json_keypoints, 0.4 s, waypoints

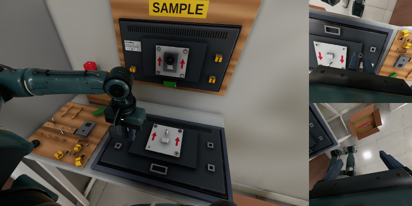R 305 -325 317, 0 -1 -100, 0 -100 1, 110. L 341 231 127, 0 0 -100, -11 99 0, 15. Base. Head 24 41. Camera 106 34 530, 69 31 -66, 41 -91 0
{"right": {"points": [305.1, -324.3, 436.5, 304.8, -260.0, 316.1, 304.7, -390.0, 316.9]}, "left": {"points": [341.2, 230.9, 247.1, 338.6, 248.5, 127.2, 342.6, 214.2, 127.0]}, "base": [0.0, 0.0, 0.000], "head": [0.419, 0.720]}

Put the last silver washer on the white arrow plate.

{"right": {"points": [305.4, -324.1, 436.9, 305.1, -259.7, 316.6, 305.0, -389.7, 317.2]}, "left": {"points": [364.1, 172.2, 222.5, 361.9, 188.7, 102.5, 365.7, 155.4, 102.5]}}
